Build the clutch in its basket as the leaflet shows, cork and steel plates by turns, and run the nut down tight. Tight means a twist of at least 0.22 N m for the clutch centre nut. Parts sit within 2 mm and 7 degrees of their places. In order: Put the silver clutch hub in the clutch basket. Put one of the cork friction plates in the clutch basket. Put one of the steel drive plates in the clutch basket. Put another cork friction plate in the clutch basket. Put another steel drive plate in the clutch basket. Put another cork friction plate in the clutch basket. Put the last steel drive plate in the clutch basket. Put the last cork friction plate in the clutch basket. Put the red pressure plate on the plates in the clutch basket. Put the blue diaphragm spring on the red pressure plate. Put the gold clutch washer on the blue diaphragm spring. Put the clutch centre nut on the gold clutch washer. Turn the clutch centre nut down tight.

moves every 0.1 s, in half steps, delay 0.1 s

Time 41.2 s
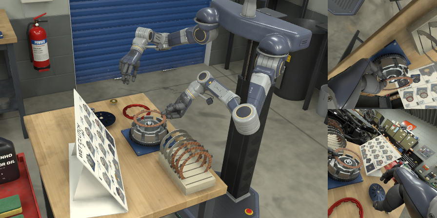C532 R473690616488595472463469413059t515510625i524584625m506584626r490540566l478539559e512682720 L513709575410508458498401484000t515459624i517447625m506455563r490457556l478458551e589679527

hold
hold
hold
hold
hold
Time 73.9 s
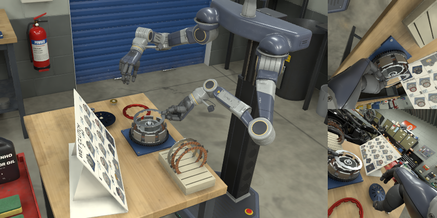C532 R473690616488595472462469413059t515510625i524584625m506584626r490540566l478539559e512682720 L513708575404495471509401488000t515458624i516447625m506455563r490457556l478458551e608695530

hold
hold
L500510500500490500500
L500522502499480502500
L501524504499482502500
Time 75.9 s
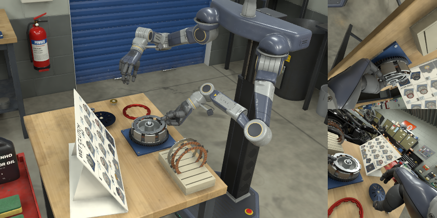C532 R473690616488595472462469413059t515510625i524584625m506584626r490540566l478539559e512682720 L513716575408494461511401490000t515458624i516447625m506455563r490457556l478458551e606700535

L503510497507498486500
L503508497509498479500t504478491i503518492
L501508498511500479500
L501508496509500485500t505476490i503515493
hold
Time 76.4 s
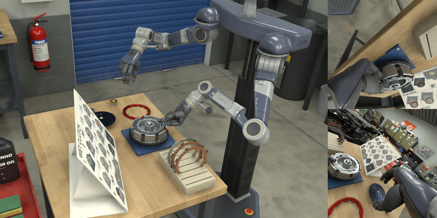C532 R473690616488595472462469413059t515510625i524584625m506584626r490540566l478539559e512682720 L513718575408507461499401484000t515461625i518451624m506455563r490457556l478458551e604700535

hold
hold
L501490498497500505500
L501480498494500510500
L501474498493500514500t506478491i504519492
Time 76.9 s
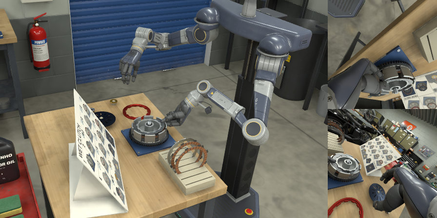C532 R473690616488595472463469413059t515510625i524584625m506584626r490540566l478539559e512682720 L513719575409510461497402483000t514459624i517449625m506455563r490457556l478458551e604699535

L501472498494500516500
L501472498492500517500
L500474498493500514500t505482492i504522490
L502484501496500509500
hold
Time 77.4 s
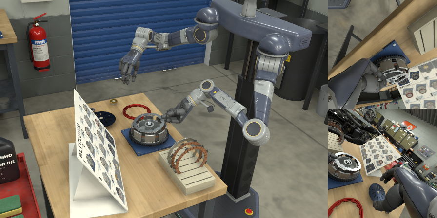C532 R473690616488595472462469413059t515510625i524584625m506584626r490540566l478539559e512682720 L513712574408496460509401489000t515457624i516446626m506455563r490457556l478458551e604699534

hold
hold
L505508503
L505514503502502500500t504480491i503521490e511508503
L504508501
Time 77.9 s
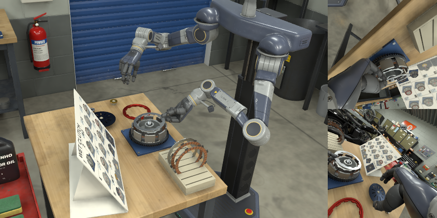C532 R473690616488595472462469413059t515510625i524584625m506584626r490540566l478539559e512682720 L513712575408494460511401490000t516458624i518447626m506455563r490457556l478458551e604699534

L504502501
L502498501500500500500
hold
hold
L501506498496500501500
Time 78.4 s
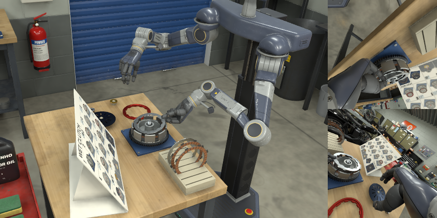C532 R473690616488595472462469413059t515510625i524584625m506584626r490540566l478539559e512682720 L514713575408495461510401488000t515458624i516447625m506455563r490457556l478458551e606700535

L501514498490502502500
L502516500490502502500
L504514499492502502500
L504512499498500500500
L503508497501500498500
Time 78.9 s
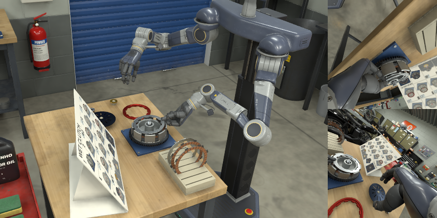C532 R473690616488595472462469413059t515510625i524584625m506584626r490540566l478539559e512682720 L513716575408492463511401494000t515458624i516447625m506455563r490457556l478458551e606700535

L503506497505500488500
L503506497510500481500
L501506498511500479500
L501504498510500481500
L502502500505500488500
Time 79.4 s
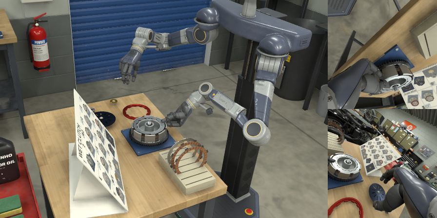C532 R473690616488595472462469413059t515510625i524584625m506584626r490540566l478539559e512682720 L514719575407504463500401489000t515458624i516448625m506455563r490457556l478458551e604699534

hold
hold
hold
L504492499500498506500
L504482499499498511500
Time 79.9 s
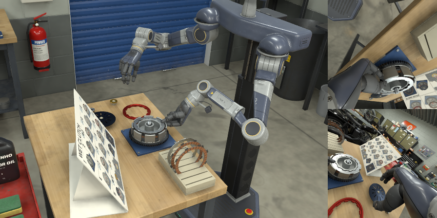C532 R473690616488595472463469413059t515510625i524584625m506584626r490540566l478539559e512682720 L514719575408510463495401486000t515458624i516447625m506455563r490457556l478458551e603699534

L502476500500498515500
L502474500498498515500
L504474501498500515500
L504476501497500513500
L502486501
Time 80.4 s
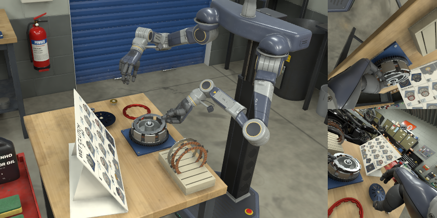C532 R473690616488595472462469413059t515510625i524584625m506584626r490540566l478539559e512682720 L514713575408499461507401488000t516458624i516447625m506455563r490457556l478458551e604699534

hold
L502498500500500502500
hold
hold
L502502500493500498500
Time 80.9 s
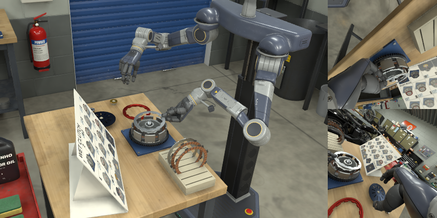C532 R473690616488595472462469413059t515510625i524584625m506584626r490540566l478539559e512682720 L514711575408495461510401488000t516458624i516447625m506455563r490457556l478458551e605699534

L502506500486500495500
L502508500
L502508500496500499500
hold
hold
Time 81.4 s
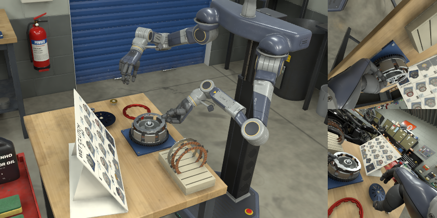C532 R473690616488595472462469413059t515510625i524584625m506584626r490540566l478539559e512682720 L514713575408495461508400495000t516458624i516447625m506455563r490457556l478458551e603699534

L504500499
hold
L502500500
L500506500500498500500
L500514500501498498500
